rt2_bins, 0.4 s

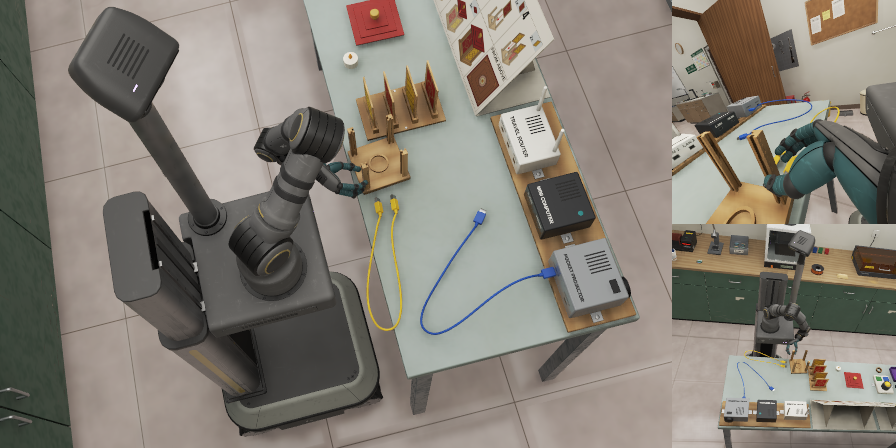R 299 167 86, 86 6 -50, 7 -100 -1, 27, tips 13 19 104, 20 59 105, 6 59 106. Base. Camera 193 -569 1705, 1 37 -93, 97 -24 -8

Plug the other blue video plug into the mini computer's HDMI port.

0 120 115 169 128 128 128 169 128 128 128 128 128 128 128 128 128 128 128 128
